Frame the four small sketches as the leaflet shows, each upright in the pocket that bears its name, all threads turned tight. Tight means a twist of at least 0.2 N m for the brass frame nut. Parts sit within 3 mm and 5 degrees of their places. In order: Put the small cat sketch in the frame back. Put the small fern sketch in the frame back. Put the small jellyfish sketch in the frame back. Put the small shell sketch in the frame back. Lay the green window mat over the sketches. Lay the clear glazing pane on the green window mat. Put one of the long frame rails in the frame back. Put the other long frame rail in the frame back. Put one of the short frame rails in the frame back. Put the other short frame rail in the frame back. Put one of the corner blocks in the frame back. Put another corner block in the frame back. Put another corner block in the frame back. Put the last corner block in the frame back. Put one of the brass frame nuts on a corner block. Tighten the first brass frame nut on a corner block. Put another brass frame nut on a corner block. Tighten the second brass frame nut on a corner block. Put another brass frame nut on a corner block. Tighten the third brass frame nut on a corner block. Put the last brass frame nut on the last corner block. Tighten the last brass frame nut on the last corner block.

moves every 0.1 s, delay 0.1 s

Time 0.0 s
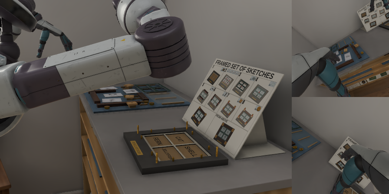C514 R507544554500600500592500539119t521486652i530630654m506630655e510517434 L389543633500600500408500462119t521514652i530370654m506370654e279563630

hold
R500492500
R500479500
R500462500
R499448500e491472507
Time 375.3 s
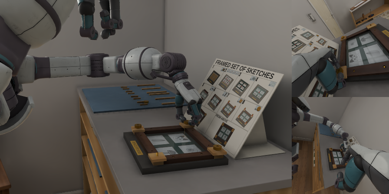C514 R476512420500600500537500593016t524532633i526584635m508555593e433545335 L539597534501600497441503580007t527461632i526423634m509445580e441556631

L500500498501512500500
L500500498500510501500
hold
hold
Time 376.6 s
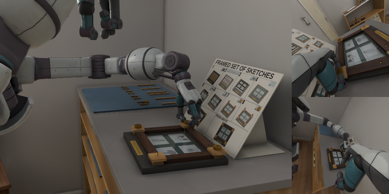C514 R476512419500600500537500593016t524532633i526584635m508555593e433545334 L539597533500600497451503587015t527466633i528418635m509444580e443558629

Lt497504500i498497500m500502509
Lm500500508
Lt498500499m500500506
hold
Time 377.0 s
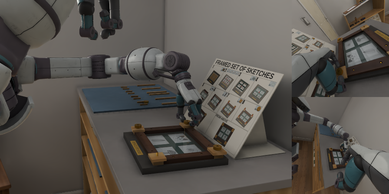C514 R476512419500600500537500593016t524532633i526584635m508555593e433545334 L539597533500600497451502587019t524470633i526415635m509446591e443558629

Lt500499500m500500502
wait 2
L500488501
L499475504500501500500t500502500i499498500
L494466517500506500500
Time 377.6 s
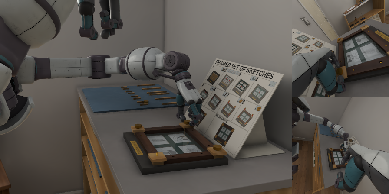C514 R476512419500600500537500593016t524532633i526584635m508555593e433545335 L539594533500600497451503587019t524469633i526415635m509446592e443556629

L488467532500511500500t500502500e488488513
L482478546500516500500i500499500e482494518
L477491553500519501500e478503520
L472500554500521501500e477508520
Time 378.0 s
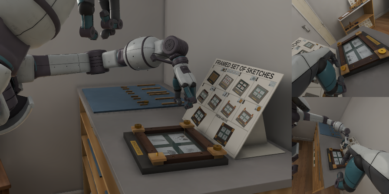C514 R476512419500600500537500593016t524532633i526584635m508555593e433545334 L533582548501600498468503595022t524471633i525413635m509446592e435554636

L468500552500521501500e476507520
L463500549500521501500e476506519
L460500547501521502500e475504518
L463500549501521502500e476503516
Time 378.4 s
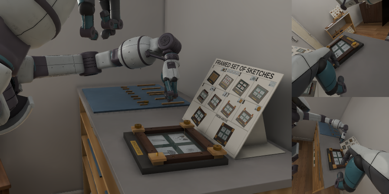C514 R476512419500600500537500593016t524532633i526584635m508555593e433545334 L518582570502600497498503600022t524471633i525412635m509446592e423557645

L468500552501522502500e480500513
L474501555500522502500e484499510
L481501558500522502500e490497506
L487501560501522502500e496491503
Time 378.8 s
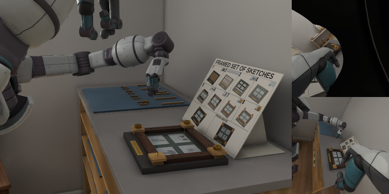C514 R476512419500600500537500593016t524532633i526584635m508555593e433545334 L505582593501600497529503596022t524471633i525412635m509446592e416557650

L491500561502521501500e498475503
L494500561502521501500e498460502
L496500560501520501500e500455499
L496505556501518501500e502462497
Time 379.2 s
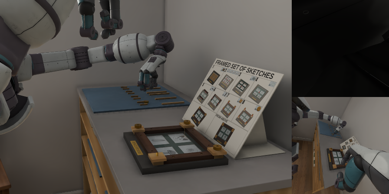C514 R476512419500600500537500593016t524532633i526584635m509555593e432545334 L502583618500600497558503582022t524471633i525412635m509446592e414543651

L497511548502516501500e503466495
Re499499500 L498522534502511500500e504478496
L499529520502506500500e503495498
L499530509502503500500e502507500
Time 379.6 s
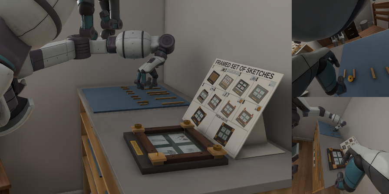C514 R476512419500600500537500593016t524532633i526584635m508555593e432545334 L501589636499600496572503569022t524471633i525412635m509446592e415535650

Re500502500 L499528502e503509500
L501516500e501504500
Le500502500
hold
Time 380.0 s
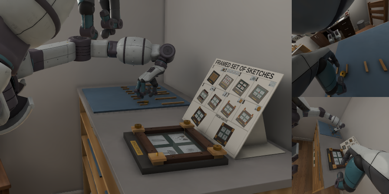C514 R476512420500600500537500593016t524532633i526584635m508555593e432545334 L501599637499600498574502568022t524471633i525412635m509446592e416538650

hold
L499507501
L499515501
L499517501
